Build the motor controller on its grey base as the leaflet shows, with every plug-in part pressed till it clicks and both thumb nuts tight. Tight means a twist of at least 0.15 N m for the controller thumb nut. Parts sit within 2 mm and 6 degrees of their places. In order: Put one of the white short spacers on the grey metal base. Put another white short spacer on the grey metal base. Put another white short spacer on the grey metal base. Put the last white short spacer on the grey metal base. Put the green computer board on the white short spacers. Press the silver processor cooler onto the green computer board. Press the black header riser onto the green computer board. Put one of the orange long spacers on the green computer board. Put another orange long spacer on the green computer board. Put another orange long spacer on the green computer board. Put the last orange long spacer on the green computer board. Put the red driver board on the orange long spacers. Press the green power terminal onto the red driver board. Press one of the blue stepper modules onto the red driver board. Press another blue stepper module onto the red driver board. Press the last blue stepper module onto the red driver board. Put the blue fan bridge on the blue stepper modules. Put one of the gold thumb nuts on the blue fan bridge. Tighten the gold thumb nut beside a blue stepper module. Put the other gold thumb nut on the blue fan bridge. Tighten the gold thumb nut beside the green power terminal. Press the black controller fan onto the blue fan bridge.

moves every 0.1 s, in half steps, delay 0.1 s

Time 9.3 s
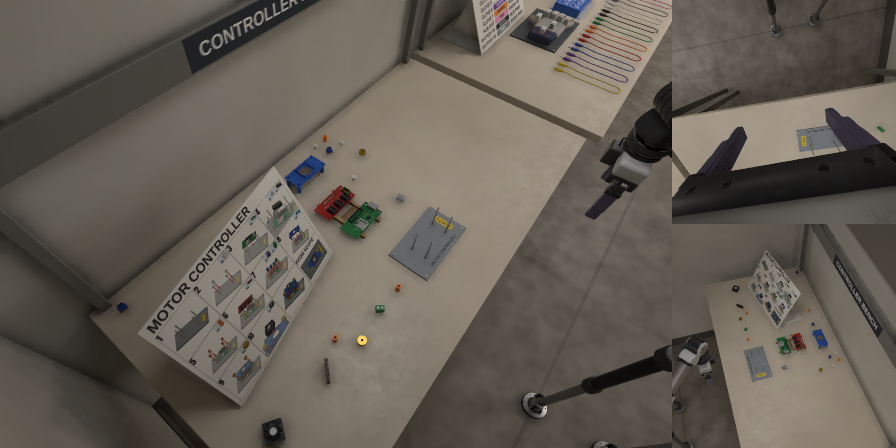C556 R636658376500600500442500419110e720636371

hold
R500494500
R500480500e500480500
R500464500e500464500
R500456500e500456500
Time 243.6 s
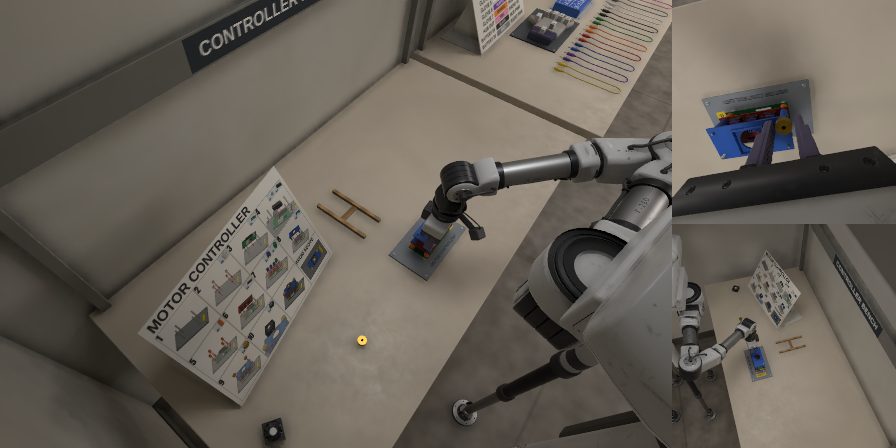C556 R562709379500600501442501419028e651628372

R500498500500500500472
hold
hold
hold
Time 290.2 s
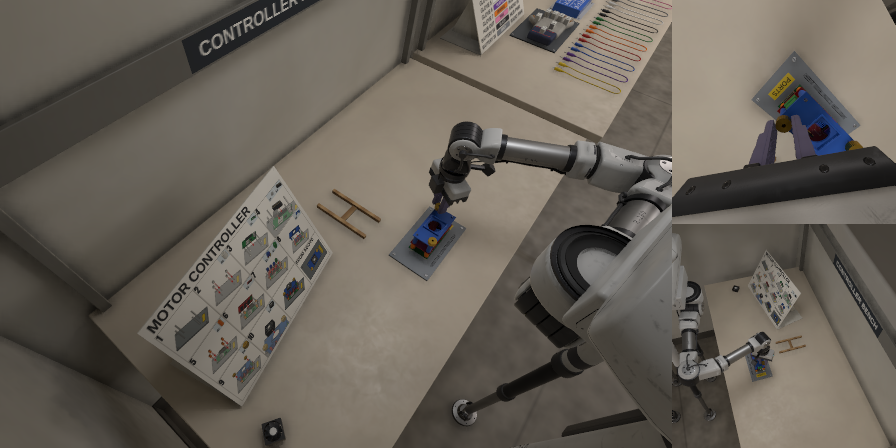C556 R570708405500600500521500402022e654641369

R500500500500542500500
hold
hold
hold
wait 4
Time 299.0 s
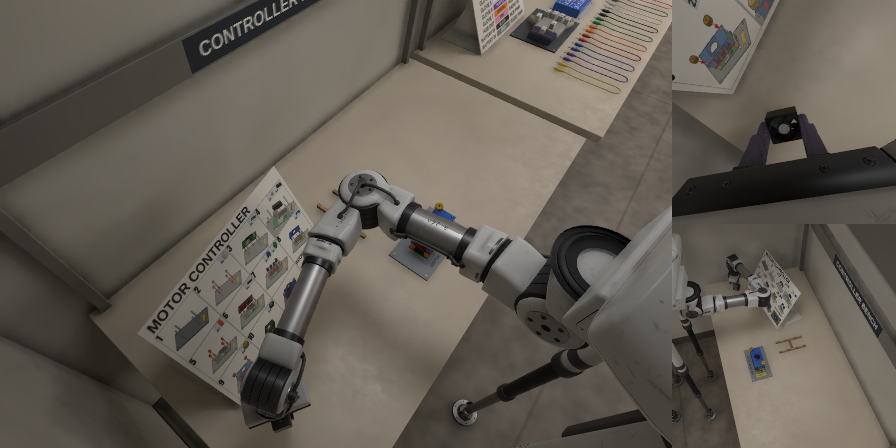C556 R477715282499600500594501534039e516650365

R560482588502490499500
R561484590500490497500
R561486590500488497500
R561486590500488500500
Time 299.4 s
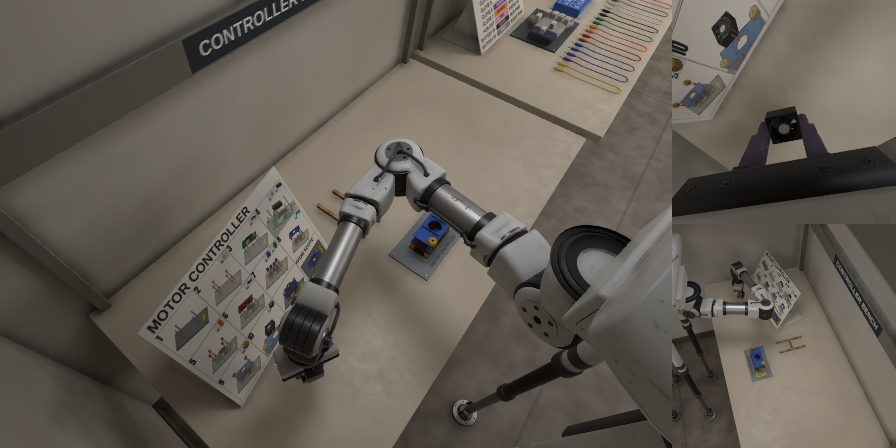C556 R491710304499600500590501543039e533646382

R564484587500488500500
R564484584502488499500
R564484584502490499500e616482537
R566484583500490497500e625486530
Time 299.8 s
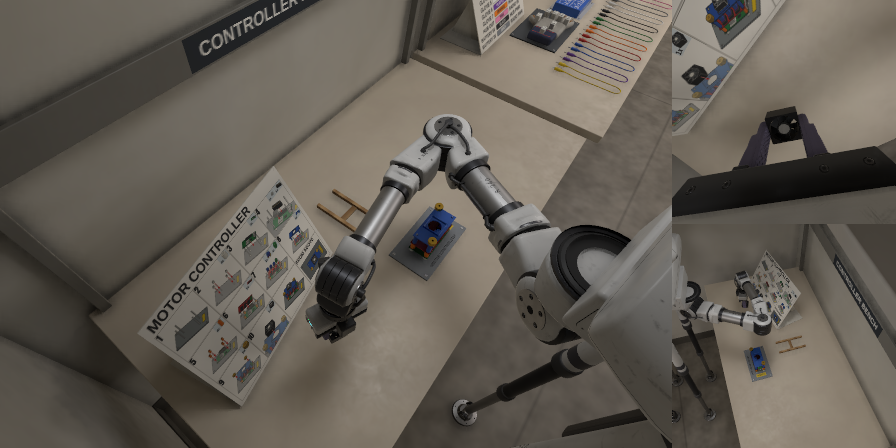C556 R504707323499600500586501551039e557641395

R567484585500488497500
R567484582500488500500
R570486579500490500500
R569484581502490499500
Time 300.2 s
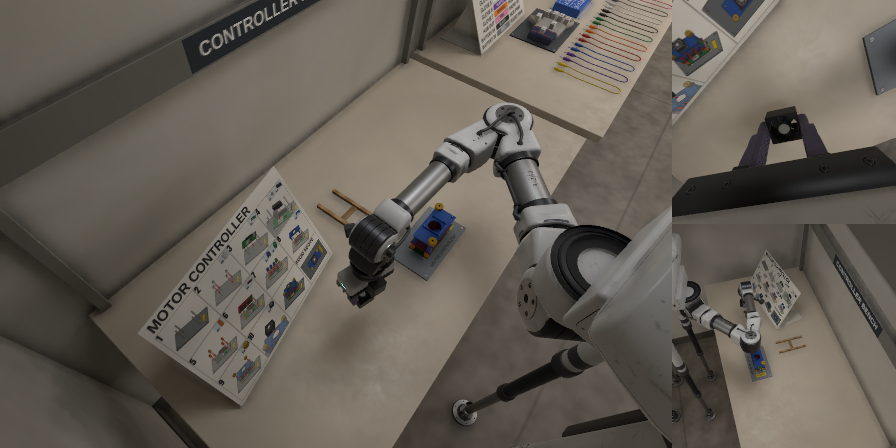C556 R517704340500600500582500558039e586637400

R570484579502488499500
R572484578500488500500e632488463
R575484578500488500500e626490453
R576486577502490499500e615488447
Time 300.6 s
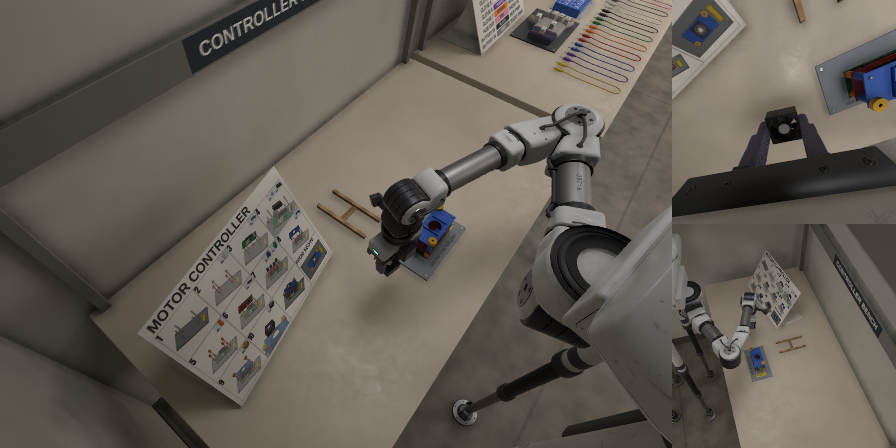C556 R534700360499600500576500565039e616633395

R575486575502490499500e602488441
R576484574500488500500e596490437
R576484574500488500500e584490436
R576488574502488499500e569494439
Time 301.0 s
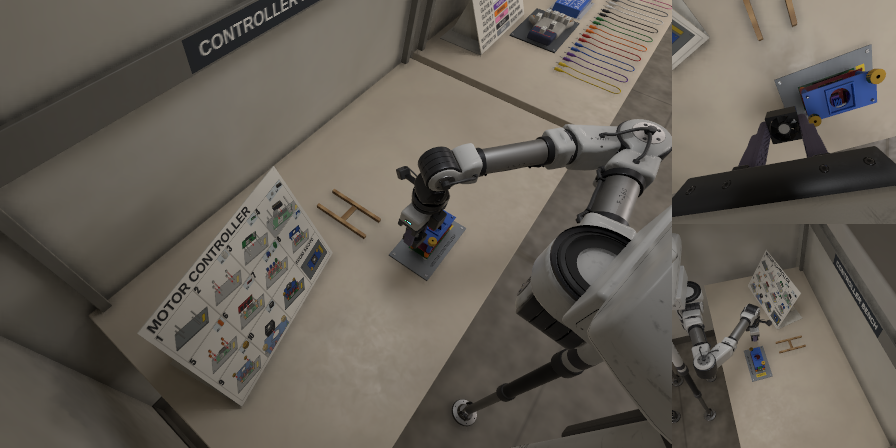C556 R549697375500600500571500570039e640631382

R573504569502488499500
R565524560500490500500
R540540537500492500500
R516546515502494499500
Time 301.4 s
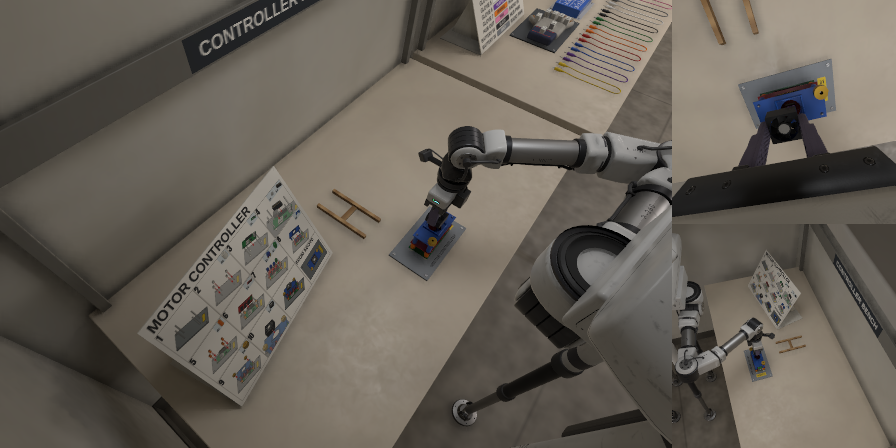C556 R566699391500600500564500577039e653632370

R503530503
R499510498
R499500498
hold
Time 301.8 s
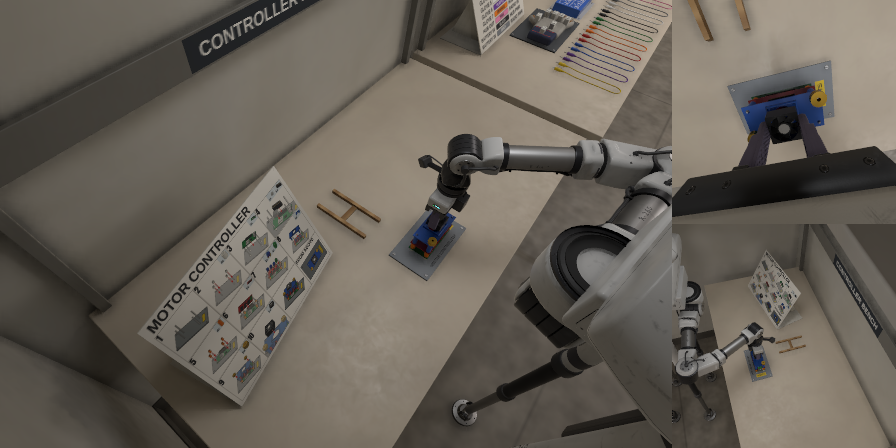C556 R566704392500600501563499578039e654635369

hold
R500506500
R500514500
R498516501
R498514501
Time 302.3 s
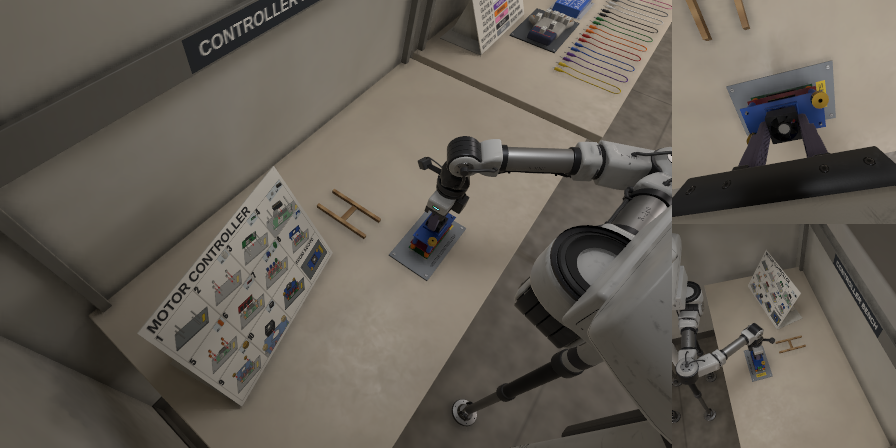C556 R566706392500600501563499578039e654635369

R500514500
R500516500
R500516500
R499518498
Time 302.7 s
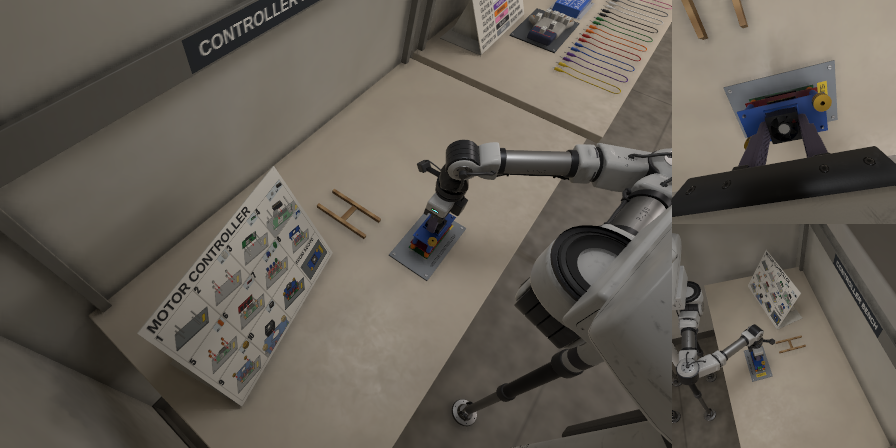C556 R566708392500600501563499578039e654637369

hold
hold
R499508498
R499496498
R499494498
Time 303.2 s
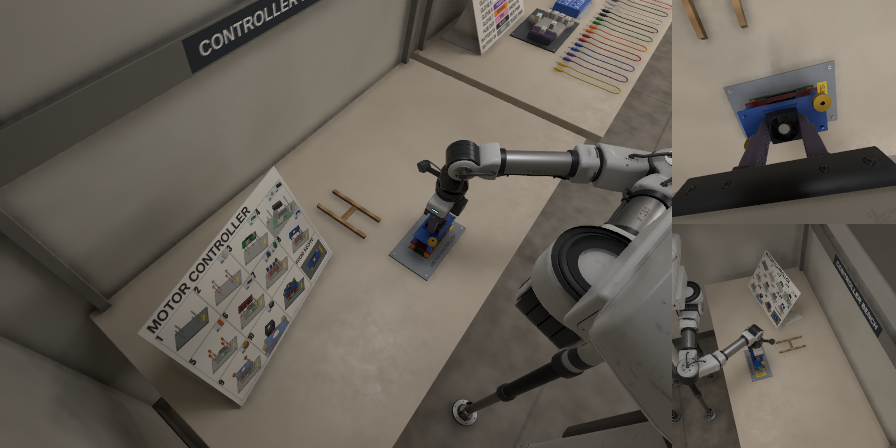C556 R566708392500600501563499578039e654636369

hold
hold
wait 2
R497498500
R497500500498500501510
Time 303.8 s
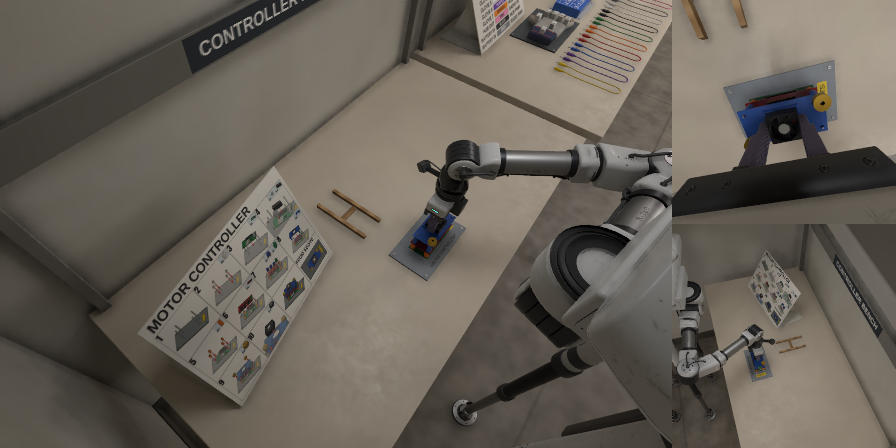C556 R566708392500600501563499578039e654636369

R497502500498500501508
hold
R500502500
R502500499500500500500
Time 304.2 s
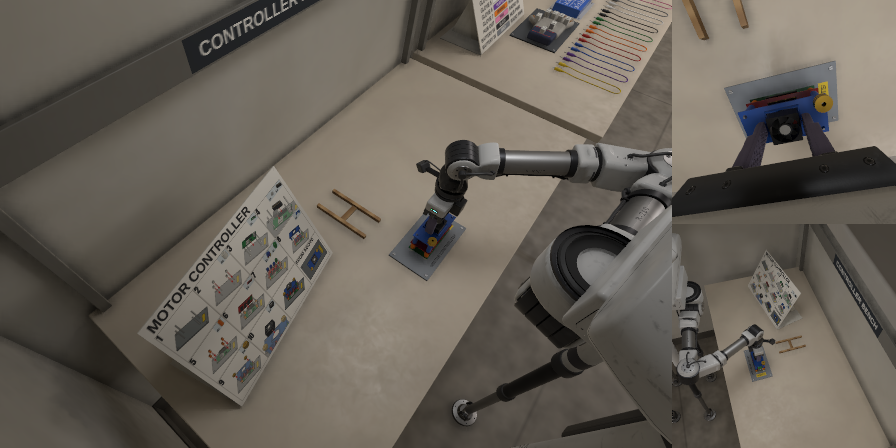C556 R566708392500600501563500578048e654637369

hold
R500500500
hold
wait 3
R500472500
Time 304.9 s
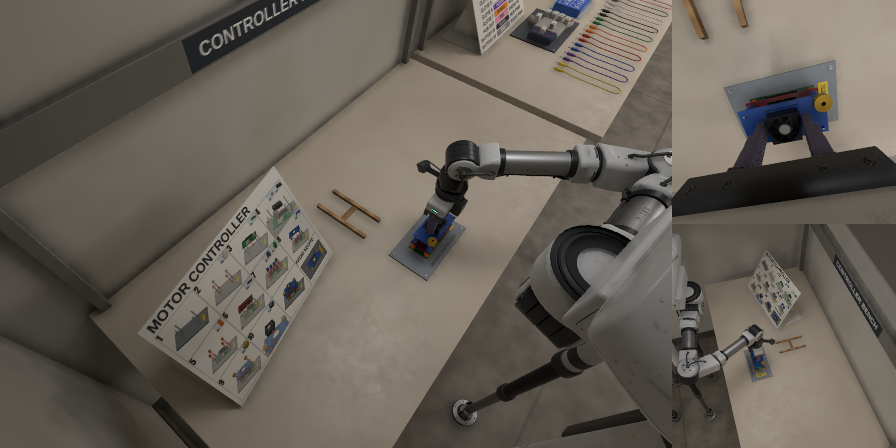C556 R566708392500600501563499578047e654637369

R501442502
R507418502e507464489
R520406504500500500540e513460478
R545410509500500500540e529460457
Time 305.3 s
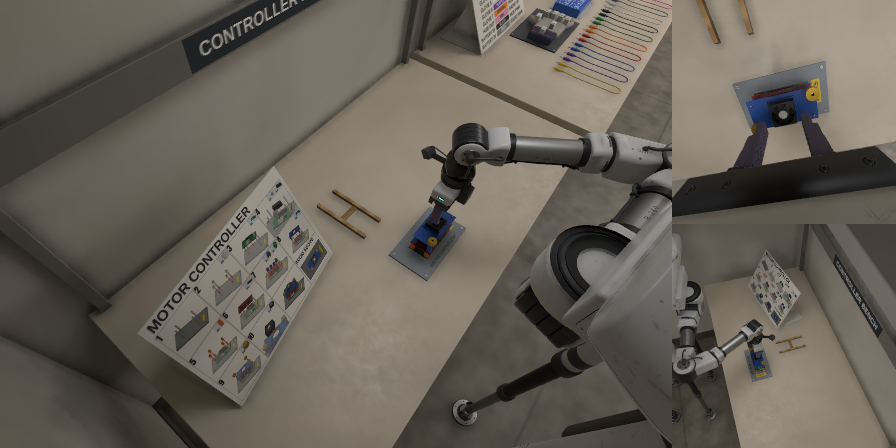C556 R567695392500600501563499578047e655631368

R568426515500500500540e540470439
R588444520499500498540e542482430
R593458520499500498540
R578470517500500500536
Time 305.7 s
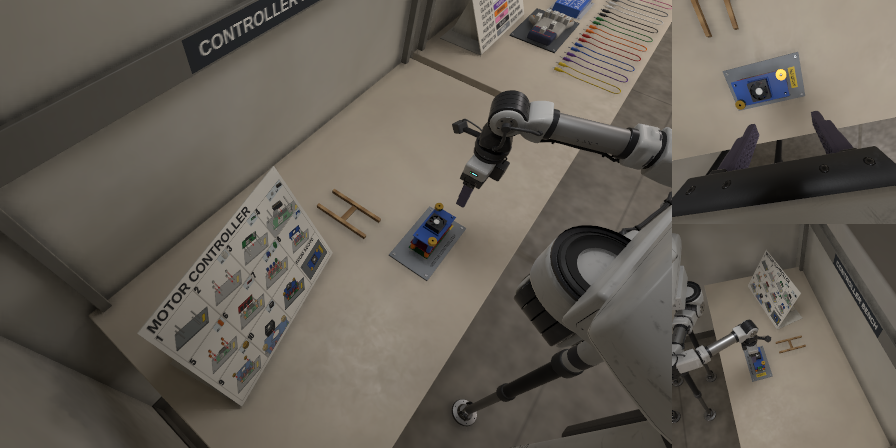C556 R583680396500600501563499578081e663625356

R556480513
R529490507
R510498502
hold
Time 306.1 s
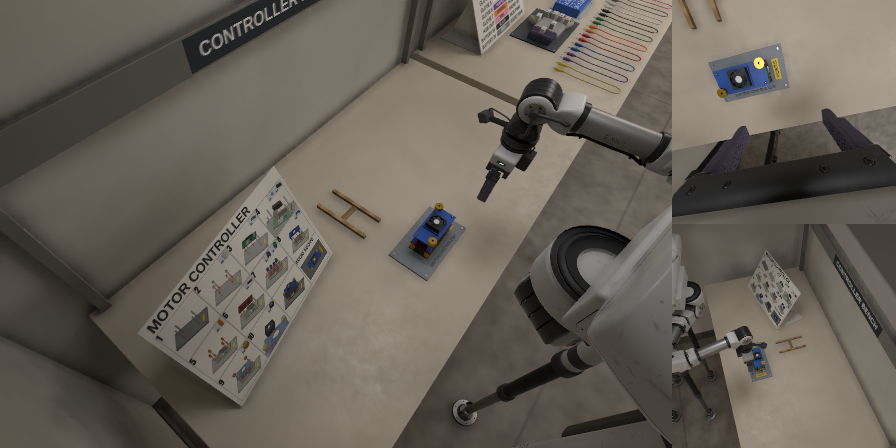C556 R593676398500600501563499578108e668624346

hold
hold
hold
hold
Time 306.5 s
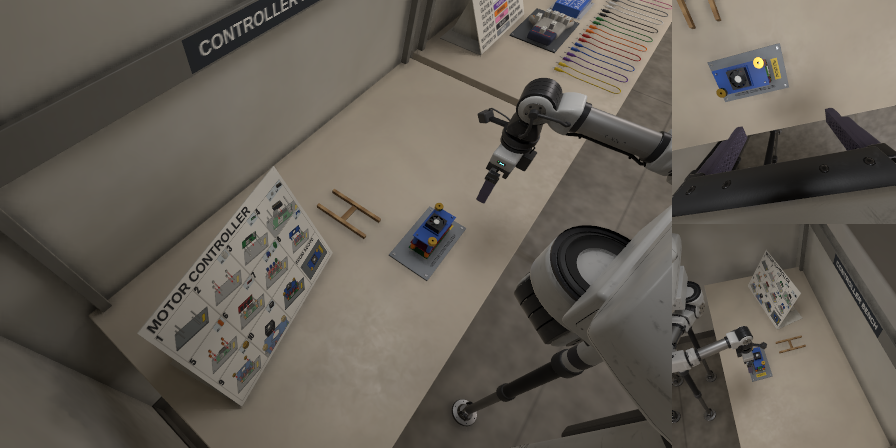C556 R593676399500600501563499578110e668624346

hold
hold
hold
hold
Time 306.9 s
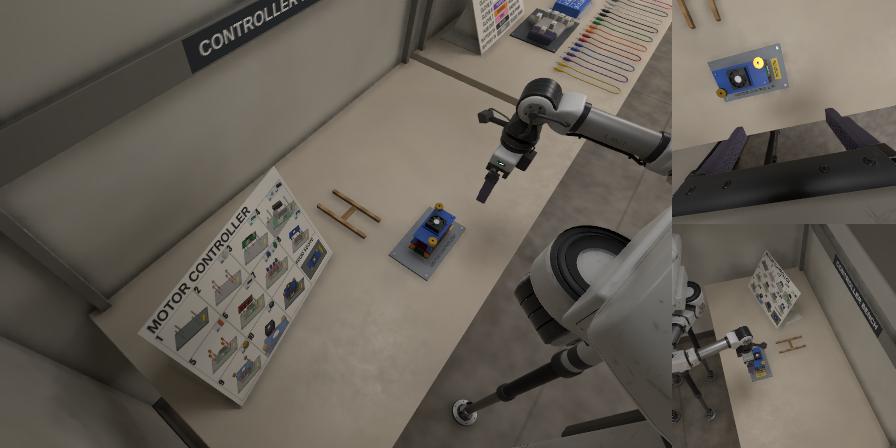C556 R593676399500600501563499578110e668624346

done
